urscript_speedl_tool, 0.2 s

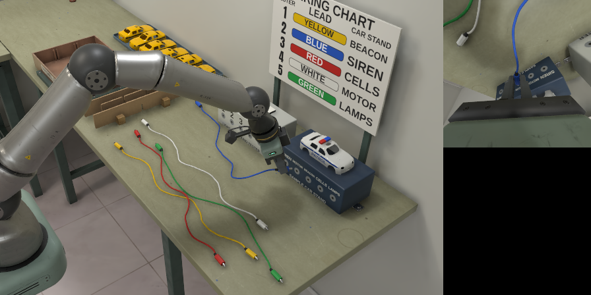R 154 821 958, 37 92 8, -7 -5 100, 12. Camera 919, 0 62 78, 100 0 0

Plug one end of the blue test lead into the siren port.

speedl(in_tool([0.045, 0.080, -0.001, -0.18, 0.04, -0.68]), a=5)
rq_move(255)
